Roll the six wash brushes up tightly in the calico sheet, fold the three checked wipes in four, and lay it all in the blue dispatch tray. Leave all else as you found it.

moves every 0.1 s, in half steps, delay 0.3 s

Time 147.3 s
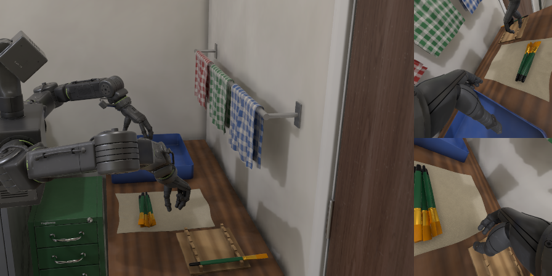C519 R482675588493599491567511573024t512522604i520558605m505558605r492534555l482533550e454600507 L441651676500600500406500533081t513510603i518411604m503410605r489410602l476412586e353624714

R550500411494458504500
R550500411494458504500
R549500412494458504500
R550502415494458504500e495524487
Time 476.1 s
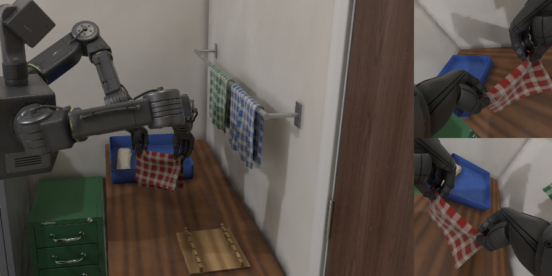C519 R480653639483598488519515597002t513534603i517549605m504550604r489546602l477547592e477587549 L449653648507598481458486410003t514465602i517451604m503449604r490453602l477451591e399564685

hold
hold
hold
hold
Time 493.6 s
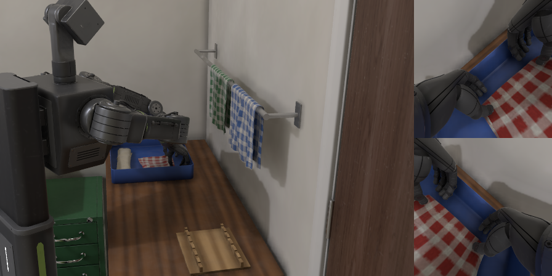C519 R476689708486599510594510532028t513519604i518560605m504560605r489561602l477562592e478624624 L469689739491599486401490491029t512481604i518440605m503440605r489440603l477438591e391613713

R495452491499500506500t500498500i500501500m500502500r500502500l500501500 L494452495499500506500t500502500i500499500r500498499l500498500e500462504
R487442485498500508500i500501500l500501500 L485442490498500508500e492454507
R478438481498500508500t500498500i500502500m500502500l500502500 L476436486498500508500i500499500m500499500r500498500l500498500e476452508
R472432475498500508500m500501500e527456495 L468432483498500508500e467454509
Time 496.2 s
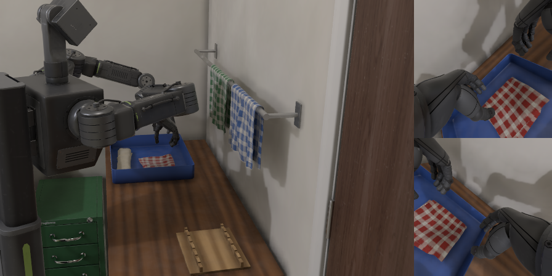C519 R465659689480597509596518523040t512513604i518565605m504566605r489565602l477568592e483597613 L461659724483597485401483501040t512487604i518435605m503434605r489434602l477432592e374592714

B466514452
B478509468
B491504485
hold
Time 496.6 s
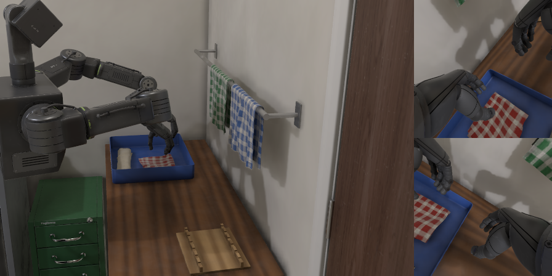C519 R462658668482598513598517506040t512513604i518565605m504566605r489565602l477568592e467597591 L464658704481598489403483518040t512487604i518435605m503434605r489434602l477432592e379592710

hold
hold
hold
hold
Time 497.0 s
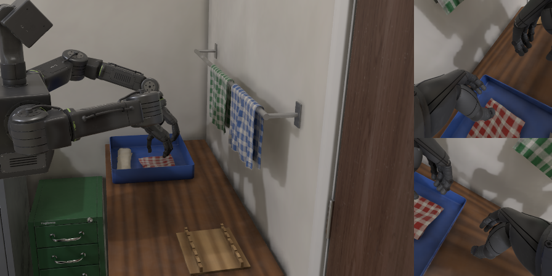C519 R462659664482597514598518502040t512513604i518565605m504566605r489565602l477568592e461597584 L466659700480597489404483522040t512487604i518435605m503434605r489434602l477432592e381592708

hold
hold
hold
hold
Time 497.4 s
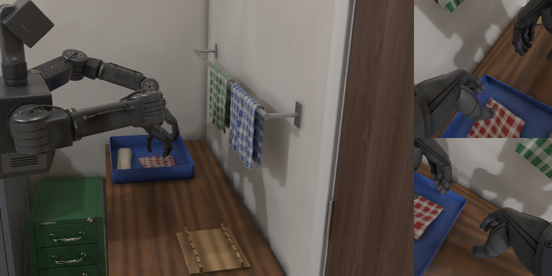C519 R462658664483598514598517502040t512513604i518565605m504566605r489565602l477568592e461597584 L465659700481598489404483522040t512487604i518435605m503434605r489434602l477432592e380592709

hold
R502492492501500498500 L499492493501498498500
R506486487501498494500r500501500 L503486488500498496500
R516472477503498490500 L510472480501494489500
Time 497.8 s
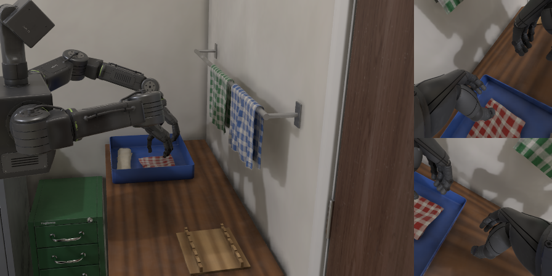C519 R462659664482597514598518502040t512513604i518565605m504566605r489565602l477568592e461597584 L465659700480597489404483522040t512487604i518435605m503434605r489434602l477432592e380592709

R524460465503496484500e515456469 L514458471501490485500
R531444453503494479500e515430460 L517444464501488479500
R535436446503492475500e507408457 L520434459501486476500
R539430441503494475500e500396453 L522430455500484473500
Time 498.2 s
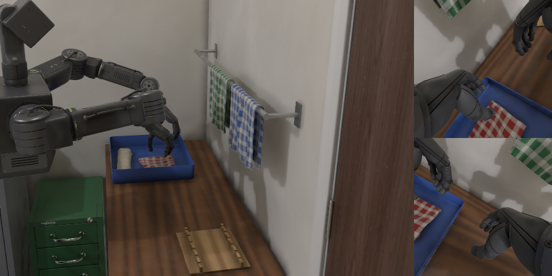C519 R463656663486598514599514503040t512513604i518565605m504566605r489566602l477568592e462596583 L466656698484598489403486520040t512487604i518435605m503434605r489434602l477432592e380591709

R541430442504494473500t500499500i500501500l500501500e489390453 L523430453500484473500t500501500i500499500m500499500r500499500l500499500
R542430440504494473500e481390453 L523430453500484471500
R542430440504494473500m500501500r501501500e480404450 L523430453500484471500
R542430440503492475500e487424445 L523430453500484471500
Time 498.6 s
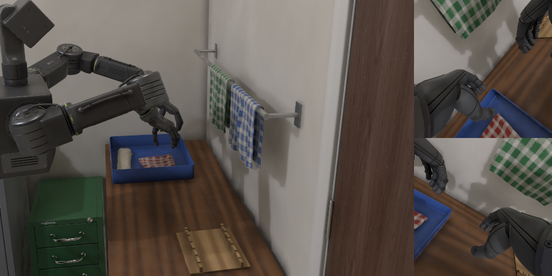C519 R470646654499599516600500507040t512513604i518566605m504566605r489566602l477568592e464582575 L470646692498599489401499512040t512487604i518435605m503434605r489434602l477432592e376587709

R542430440503492475500r500501500 L523430451500484473500t500501500i500499500e498478495
R542432440504492473500 L523432451500484473500e503482495
R540432439504494473500i500501500l500501500 L525432452500484473500
R539432441504494473500 L525430452500484471500
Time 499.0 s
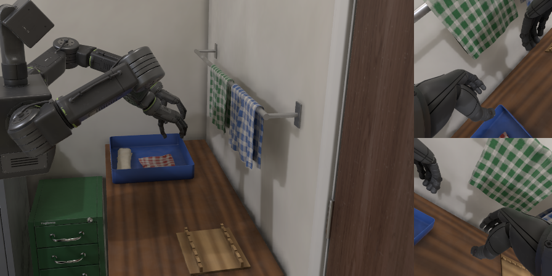C519 R478635645513597519598485511042t512512604i518566605m504567605r490567602l477569592e461566567 L475635685515598490401515503041t512488604i518434605m503434605r489433602l477431592e374581708

R539432441504494473500t500499500 L524430454500484471500m500499500r500499500l500499500
R541432442504494473500 L523430453500482471500
R542432440504494473500m500501500r500501500e490474429 L524432454500484471500t500501500
R539436446503494475500 L522436455500484473500
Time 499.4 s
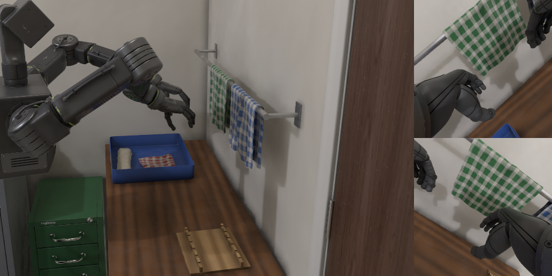C519 R485624636526594522594470514042t512512604i518567605m504567605r489567602l477570592e461559555 L480624678530595493405530494043t512488604i518433605m503433605r489433602l477431592e375578707

R532444451504494478500 L519442460501486476500
R524458463502496483500 L515456469500490482500
R517470473502498487500 L510470478500494487500
R510484485 L506484487
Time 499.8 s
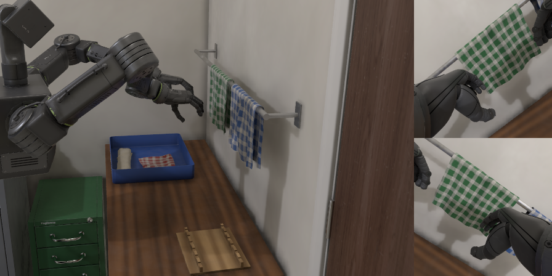C519 R492613627539588526588456517044t512511604i518567605m504568605r489568602l477570592e459554543 L484613671545589496411544486044t512489604i518433605m503433605r489432602l477430592e377577706

hold
hold
hold
hold
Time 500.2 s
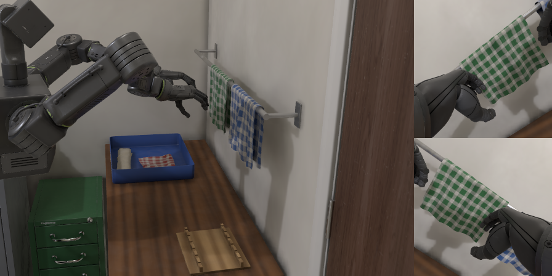C519 R495608623544585527585450518044t512511604i518567605m504568605r489568602l477570592e459553537 L486608667551586498415550482044t512489604i518433605m503433605r489432602l477430592e380577705

hold
hold
R498498499 L498500499
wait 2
R498496499502498496500 L500496500501500498500
R501492498501498494500 L503490499503500495500
R505482498502500486500 L507482499503498488500e503500499
R512474499505500480500 L510474498504498482500e504504500
R515464501506500474500 L513464500506500474500e504510502
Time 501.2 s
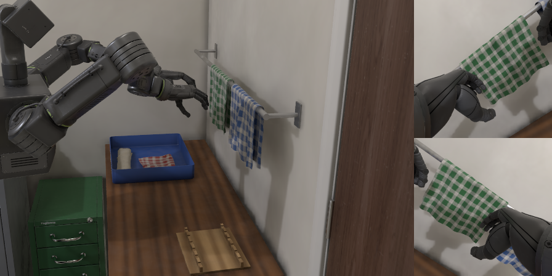C519 R496608623545585527585450518044t512511604i518567605m504568605r489568602l477570592e459553537 L486608668551586498415550482044t512489604i518433605m503433605r489432602l477430592e380577705

R517460502508500470500 L518458500506500469500
R519456502507500468500e496494509 L520456501507500468500
R520456501508500466500e496494509 L520454501508500466500
R521456501508500466500e497496510 L520456501508500466500
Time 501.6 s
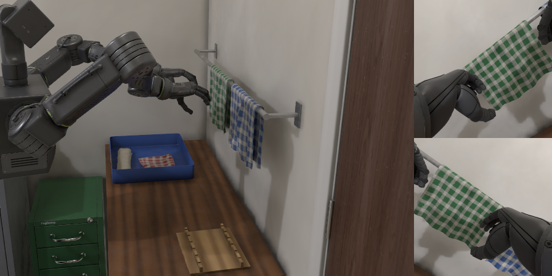C519 R498604623552580529580442517044t512511604i518567605m504568605r489568602l477570592e458553537 L488604668559581500420558483044t512489604i518433605m503433605r489432602l477430592e380578705

R521456501508500466500e500498509 L520456501508500466500
R521458501508500466500 L520458501508500466500
R520460501507500468500 L520462501507500468500
R520468501506500469500 L520468501506500469500
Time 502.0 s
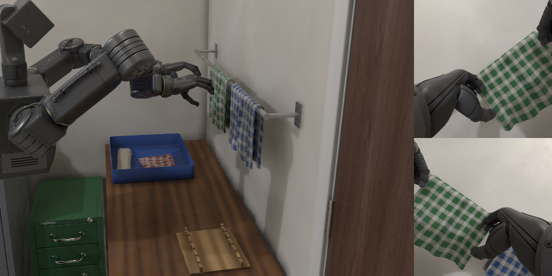C519 R501597624566568532567428514044t512511604i518567605m504568605r489568602l477570592e457552538 L492597668572569503432572486044t512489604i518433605m503433605r489432602l477430592e382581706

R520474501505500471500e503504517 L520472501505500471500
R519482502506500474500e486486533 L520480501505500471500
R517484502506500474500e466466552 L519484502506500474500
R516488503504500478500e454456567 L518488504505500476500
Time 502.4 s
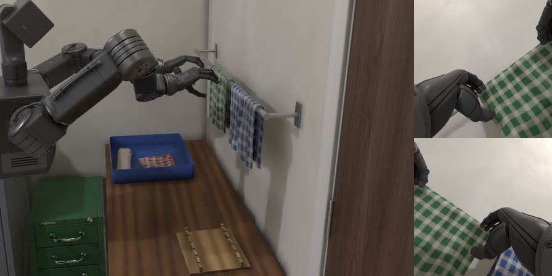C519 R506590625577554534553416512044t512511604i518567605m504568605r489568602l477570592e458552539 L496590669584555506446584489044t512489604i518433605m503433605r489432602l477430592e384585706

R519486502505500480500t501501500m500499500r500499500l500499500e454462567 L518490504505500480500t500499500m501501500r500501500l500501500
R521490501503500484500i500499500 L521492503503500484500
R526494501r500498500l500499500 L526496501r500502500l500502500
R528498502t500505500i500497500m500499500e517518506 L528498502501500494500t501495500i500503500m500501500
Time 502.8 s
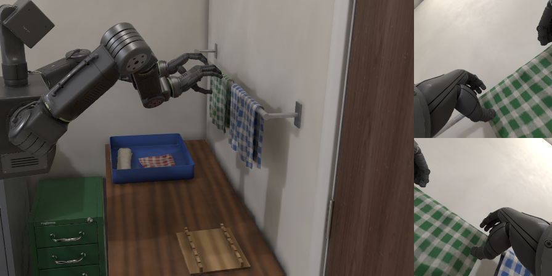C519 R509587625584541536540409509044t512511604i518567605m504568605r489568602l477570592e454548546 L500587670591542507459591491044t512489604i518433605m503433605r489432602l477430592e387590706

R528500502501500498500t500502500m500498500r500498500e526524497 L528498502t500498500i500502500m500502500r500502500l500502500
R526500501t500503500r500498500l499498500e528526493 L525500503t500497500
R521500501t500507499i500496499m500497499r500497500l499496500e524524492 L521500503t500493499i500503500m500503499r500503500l500503500
R517500502t499500500i500499500m500499500l500497500e524524492 L517500502t500500501i500500501m500501500
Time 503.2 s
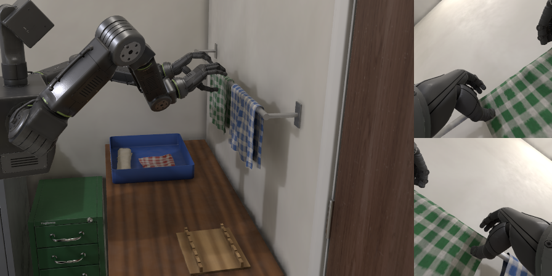C519 R513586626587534537534406508041t513513604i518566605m504567605r489566602l477569592e451546551 L504586671593535508466594493041t513487604i518434605m504434605r489434602l477432592e390593704

R513500502t500504500i500497500m500498500e522524491 L513500500t500496500i500503500m500502500
R509500500t500498500i500500501e520522490 L509500500t500502500i500501500
R504500500e517520493 L505500498t500501500
Rt500498500i500501500e512514494 L503498499
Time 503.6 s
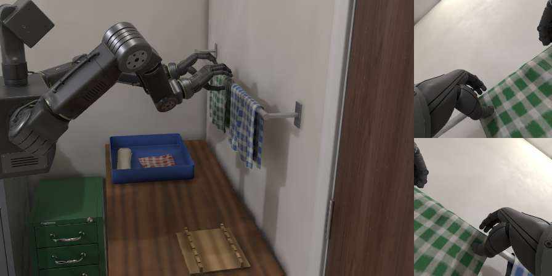C519 R518586627587534537534406508033t513518604i518562605m504564605r489564602l477565592e455550550 L508586671594534508466594493034t513482604i518436605m504436605r489436602l477435591e393594703

R501498498
hold
hold
hold
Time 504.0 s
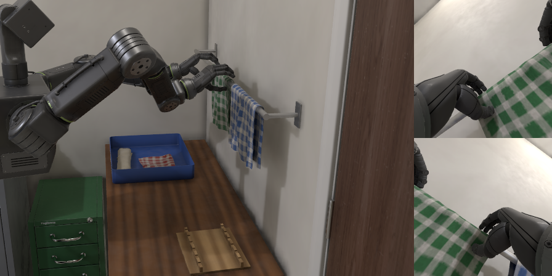C519 R519586627587534536534406508034t513517604i518562606m504563605r489563602l477565592e458552548 L510586672594534508466594493034t513484604i518437605m504438605r489437602l477435591e394594702

hold
hold
hold
Rt500501500i500498500m500499500r500498500 Lt500498500i500502500m500502500r500502500l499502500
